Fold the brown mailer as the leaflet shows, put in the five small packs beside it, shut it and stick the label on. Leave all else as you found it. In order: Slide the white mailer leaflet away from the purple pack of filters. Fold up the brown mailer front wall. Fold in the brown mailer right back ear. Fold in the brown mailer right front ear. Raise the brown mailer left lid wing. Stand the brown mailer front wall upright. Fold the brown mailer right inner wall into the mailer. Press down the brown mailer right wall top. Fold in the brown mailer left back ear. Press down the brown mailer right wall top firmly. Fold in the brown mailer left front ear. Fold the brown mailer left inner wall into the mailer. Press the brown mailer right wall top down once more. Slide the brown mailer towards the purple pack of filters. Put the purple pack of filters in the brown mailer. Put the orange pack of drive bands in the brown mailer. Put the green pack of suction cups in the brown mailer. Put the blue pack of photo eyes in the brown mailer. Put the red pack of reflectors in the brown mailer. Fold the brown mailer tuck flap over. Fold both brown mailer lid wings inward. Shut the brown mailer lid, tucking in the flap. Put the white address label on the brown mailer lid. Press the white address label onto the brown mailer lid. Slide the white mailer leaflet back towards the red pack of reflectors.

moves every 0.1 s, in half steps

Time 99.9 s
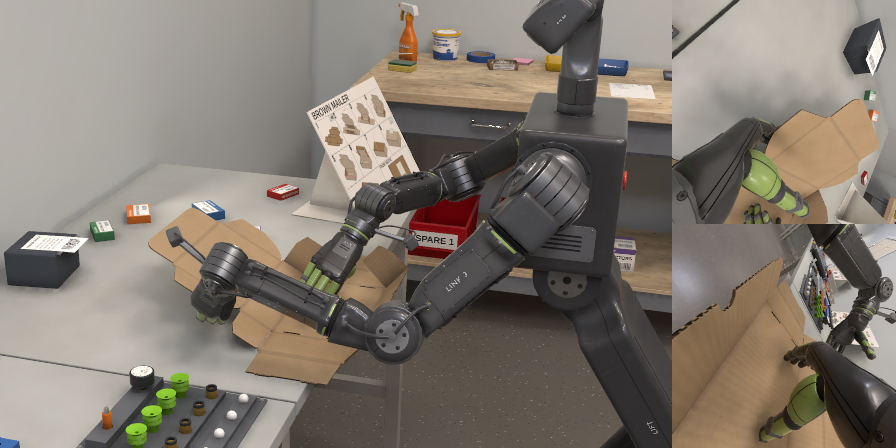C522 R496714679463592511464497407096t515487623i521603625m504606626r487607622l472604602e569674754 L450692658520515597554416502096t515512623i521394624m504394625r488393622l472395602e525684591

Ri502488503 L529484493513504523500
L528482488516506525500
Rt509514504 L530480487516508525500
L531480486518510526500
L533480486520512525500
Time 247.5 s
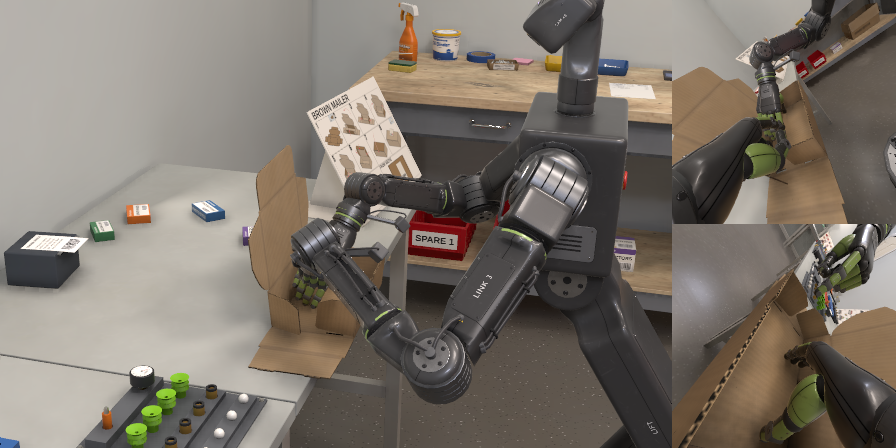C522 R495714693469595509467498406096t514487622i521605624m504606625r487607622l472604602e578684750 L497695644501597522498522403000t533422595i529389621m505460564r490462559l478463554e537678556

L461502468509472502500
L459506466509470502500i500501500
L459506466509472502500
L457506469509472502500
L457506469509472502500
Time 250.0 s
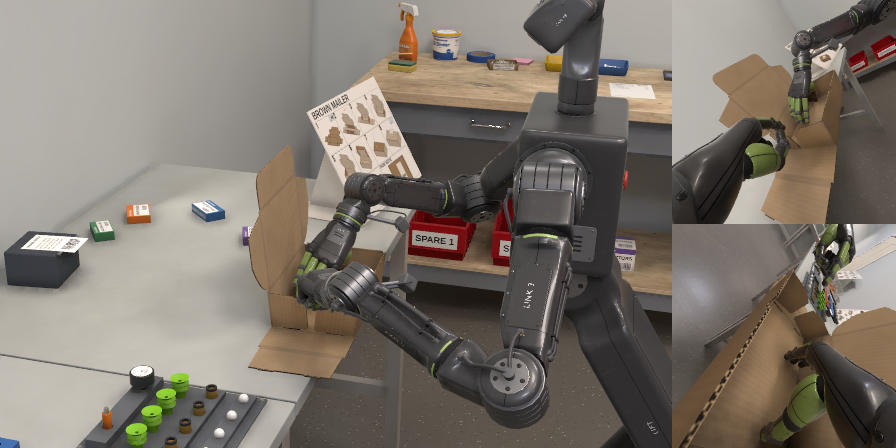C522 R495714693469595509467498406096t514487622i521605624m504606625r487607622l472604602e578684750 L497696630486591539530542414000t533422595i529390622m505460564r490462559l478463554e562677540

L571448466511504503500e574468455
L557482460513500502500e591490477
L538528447514496504500e612518504
L527556438514490506500
L523562437514488504500
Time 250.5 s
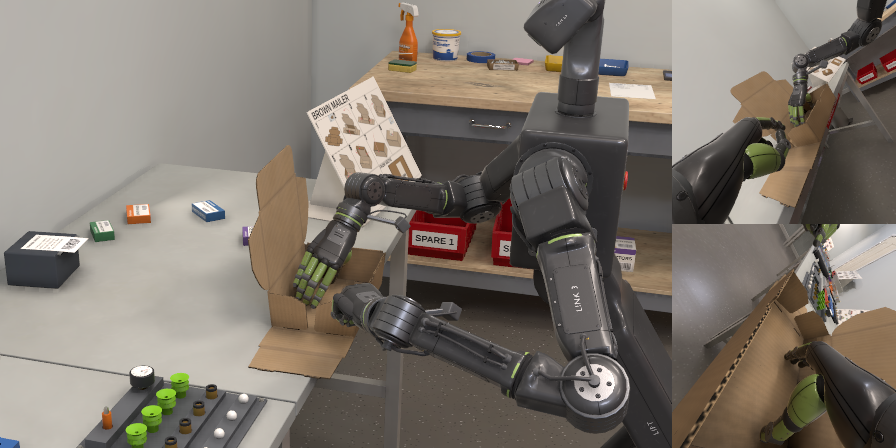C522 R495714693469595509467498406096t514487622i521605624m504606625r487607622l472604602e578684750 L511697615479584551531555422000t533422595i529390622m505460564r490462559l478463554e588677537

L524566434514490504500
L523564437514490506500
L523564437516488506500
L523562437516488504500
L517544458509492502500
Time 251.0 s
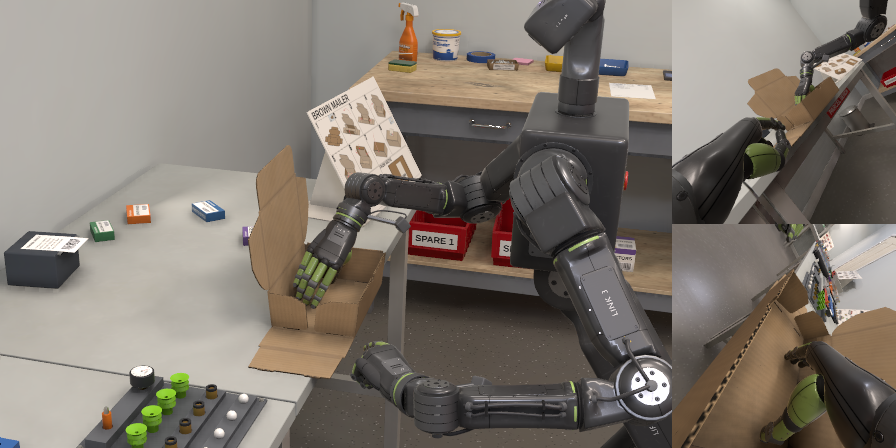C522 R495714693469595509467498406096t514487622i521605624m504606625r487607622l472604602e578684750 L518713598469574559535567434000t533422595i529390622m505460564r490462559l478463554e610684551

hold
Ri503486503 L498504501
hold
L497500503500500500500
hold
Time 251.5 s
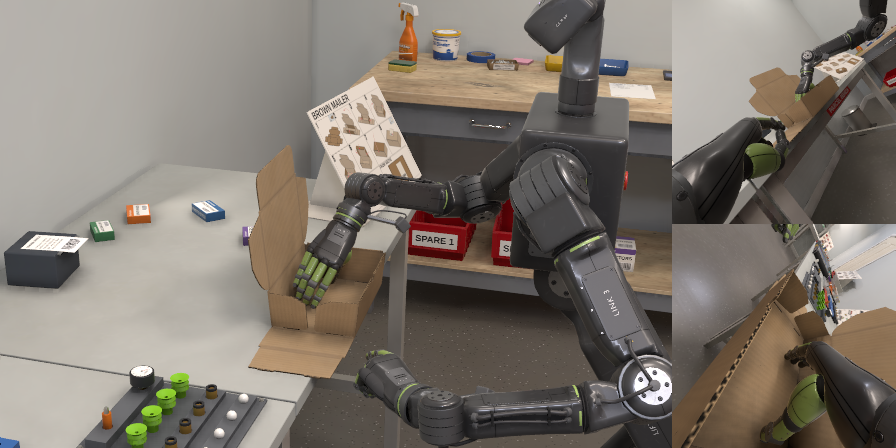C522 R495714693469595509467498406096t514487622i521605624m504606625r487607622l472604602e578684750 L518714597468574559535567435000t533422595i529390622m505460564r490462559l478463554e611684552

hold
Lt500504505i499501500m500501502
Lt498521519i497502501m500502516r500503509l501502503
Lt491554531i494503502m499481548r499496539l502504521
Lt487579524i494503503m499451557r496461561l498486547
Lt486567510i495503502m499439542r497434551l493448549
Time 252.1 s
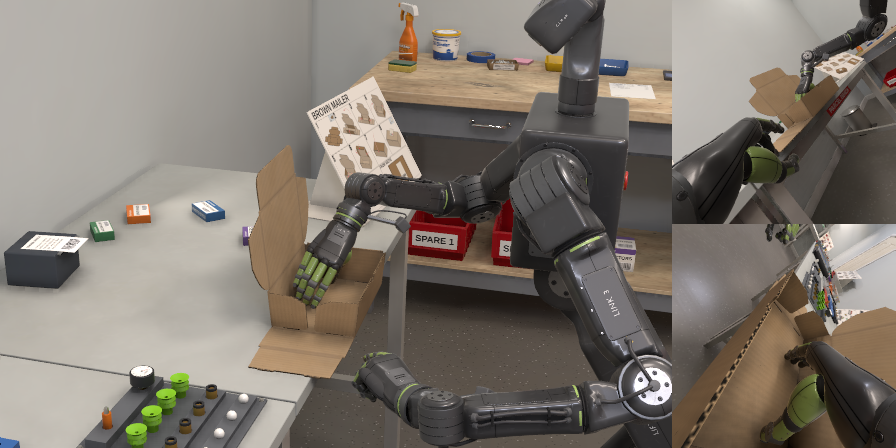C522 R495714693469595509467498406096t514487622i521605624m504606625r487607622l472604602e578684750 L518714597468574559535567435037t526470626i523392623m505445611r489459599l479467578e611685552

Lt489541497m499457514r499442524l493435527
Lt494516496m500476500r500470502
Lm500488499r500485498l499476493
Ll500490495
Lm500497500r500494499
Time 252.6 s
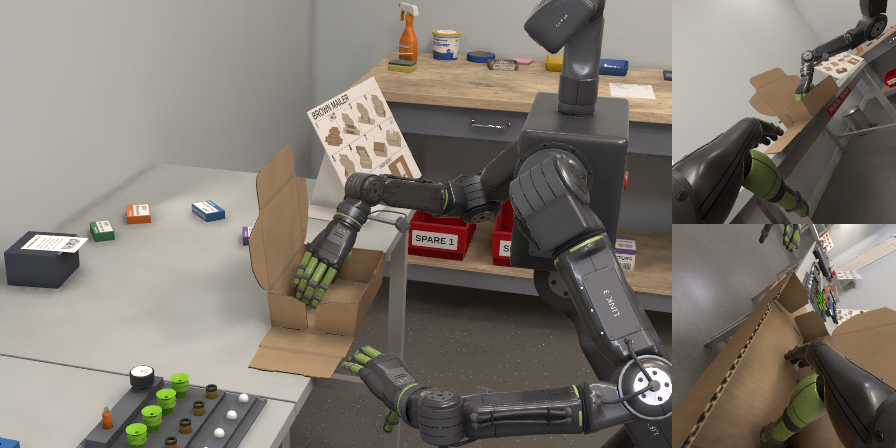C522 R495714693469595509467498406096t514487622i521605624m504606625r487607622l472604602e578684750 L518714597468574559535567435096t515512623i521395624m504394626r487395622l472398603e611685552

Ll500498499
L500520508
L506554519
L509576524
L512582526
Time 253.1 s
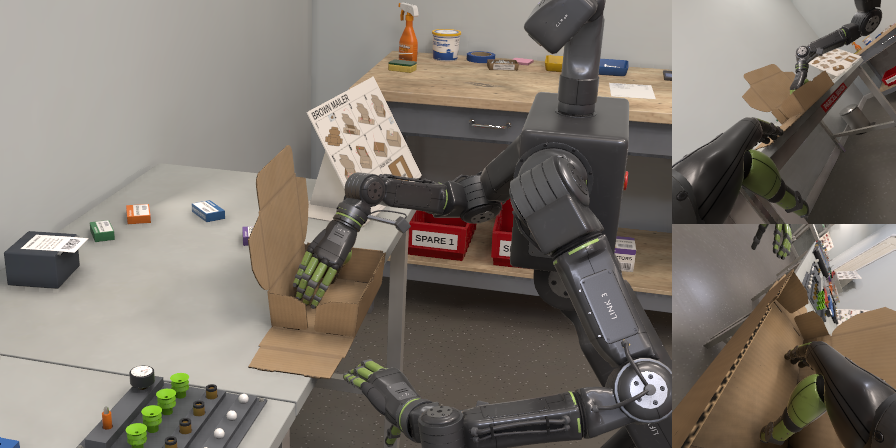C522 R495714693469595509467498406096t514487622i521605624m504606625r487607622l472604602e578684750 L519724600468574559535567435096t515512623i521395624m504394625r487393622l472396602e611688557

L498560528
L475526528
L460502527
L458498527e465510496
Ri503486503 L458496527
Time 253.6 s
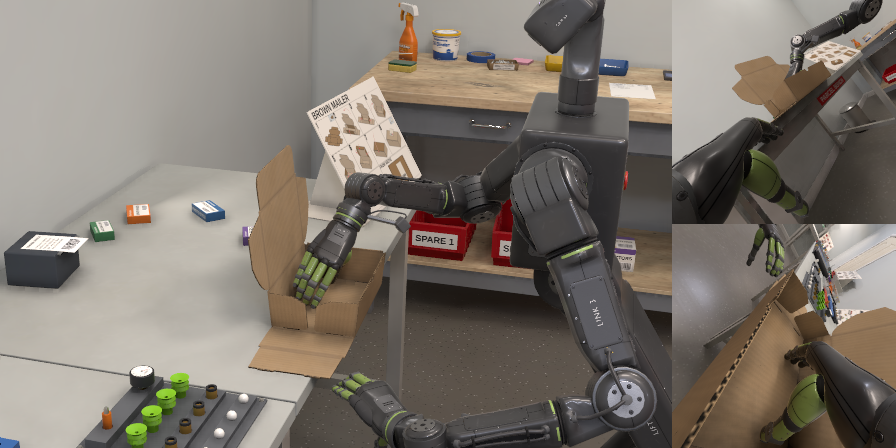C522 R495714693469595509467498406096t514487622i521605624m504606625r487607622l472604602e578684750 L513732607468574559535567435096t515512623i521395624m504394625r487393622l472396602e605693561

L460496527
L469482522
L483456511
L489444505
Ri503486504 L489450505
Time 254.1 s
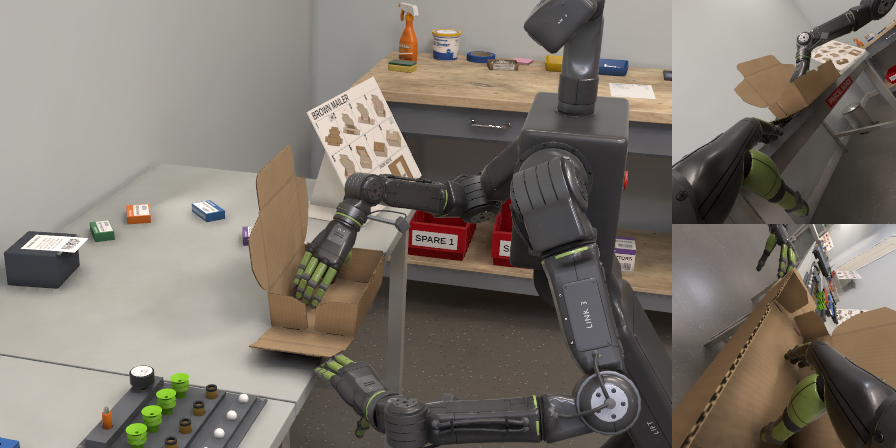C522 R495714693469595509467498406096t514487622i521605624m504606625r487607622l472604602e578684750 L507724611468574559535567435096t515512623i521395624m505394626r488393622l472396602e600693558

L486458508
L484460509
L484462511
L489464514m499498499
L494466516
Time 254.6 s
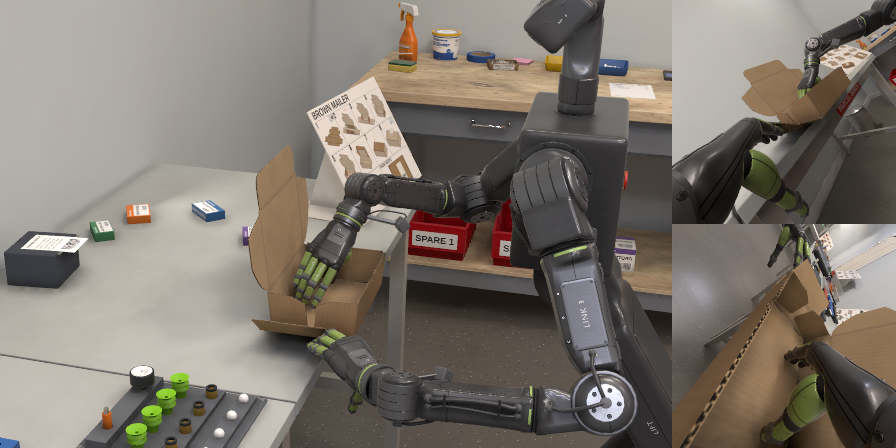C522 R495714693469595509467498406096t514487622i521605625m504606625r487607622l472604602e578684750 L504714613468574559535567435096t515512623i521395624m504394626r488393622l472396602e597692555

L494466516
L495474512
L498488507
hold
hold
hold
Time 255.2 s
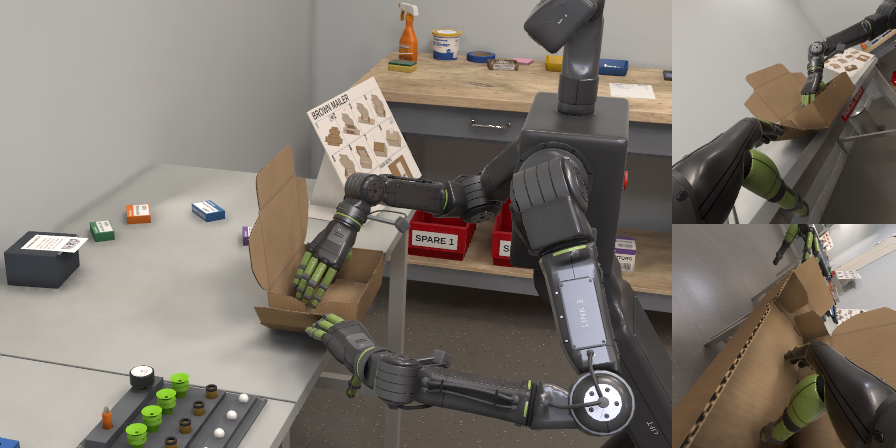C522 R495714693469595509467498406096t514487622i521605625m504606625r487607622l472604602e578684750 L503709615468574559535567435096t515512623i521395624m503394625r488393622l472396602e596691553

hold
L497500503
Lm501499500
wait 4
L493486512496504499500t500497501i500504501m500504500r500503500l500502501e479490479
L488472522491510497500t500489501i500515501m500512500r500512500l500509505e459482466
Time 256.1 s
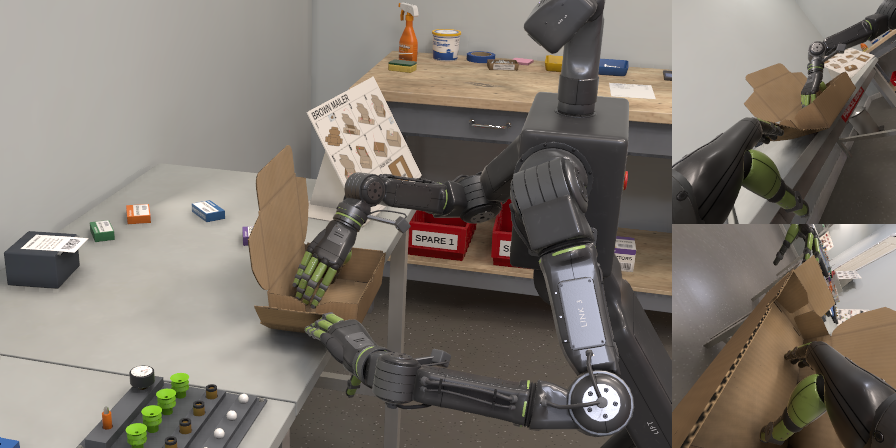C522 R495714693469595509467498406096t514487622i521605625m504606625r487607622l472604602e578684750 L503709615469574559535567435096t515512623i521395624m504393625r488394622l472396602e594690552

L485466525491512497500t500489501m500512500l500508504
L485464525491510497500t500488500i500511500m500512500r500511500l500507503
L487466525491510497500t500489500i500511500m500512500r500511500l501511503
L487468525491512497500t500488500i500510500m500512500r500511500l500511502
L483474528495518497500t500494500i500504500m500505500r500510500l500504500
